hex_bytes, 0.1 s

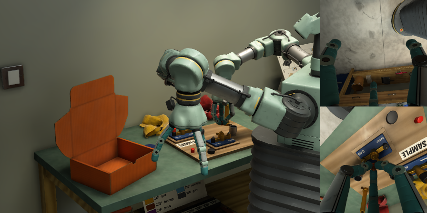R 259 799 2069, 0 100 1, -86 0 52, 7, tips 0 -12 146, 10 5 146, -10 6 146. L 71 579 1241, 0 100 0, 53 0 85, 142, tips 0 82 147, 71 -41 147, -71 -41 147. Base. Camera 913, 0 33 94, 100 0 0

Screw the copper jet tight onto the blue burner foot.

805806822808802692FFF800800800800800800800800800800800800800800800000800800800800800800800800800800800800
